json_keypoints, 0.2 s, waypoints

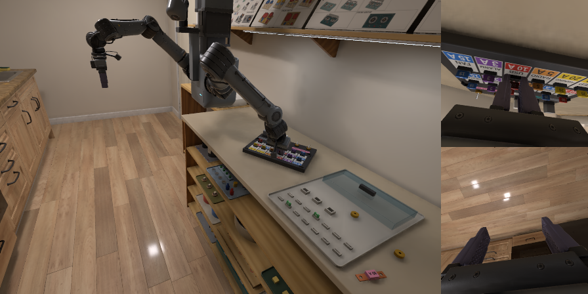R 566 -113 280, 0 0 -100, 0 100 0, 94. L -167 498 51, -51 -32 -80, 54 -84 0, 18. Base. Camera 510 1234 572, -38 -79 -47, -91 41 5
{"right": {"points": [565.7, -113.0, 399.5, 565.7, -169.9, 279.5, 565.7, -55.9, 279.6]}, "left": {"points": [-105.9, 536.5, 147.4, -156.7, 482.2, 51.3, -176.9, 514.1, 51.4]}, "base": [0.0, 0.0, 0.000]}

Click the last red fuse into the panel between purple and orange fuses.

{"right": {"points": [565.6, -113.2, 399.4, 565.6, -170.1, 279.4, 565.6, -56.1, 279.5]}, "left": {"points": [-106.5, 535.9, 145.3, -161.3, 489.4, 48.6, -172.0, 506.3, 48.6]}, "base": [-0.1, 0.0, 0.000]}
